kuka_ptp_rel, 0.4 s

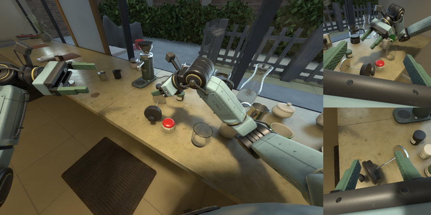R joints 43 27 -32 119 -141 82 5, 524 -100 214, 68 43 -60, 64 -74 19, 67. L joints 47 28 -13 84 -62 86 -65, 493 146 310, -6 -100 -7, -98 7 -19, 110. Torso joints 370. Camera 103 -18 488, 72 -16 -67, -21 -98 0

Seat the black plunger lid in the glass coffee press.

R: PTP_REL {A1 2.93, A2 2.15, A3 -5.69, A4 0.25, A5 2.22, A6 1.13, A7 -11.01}
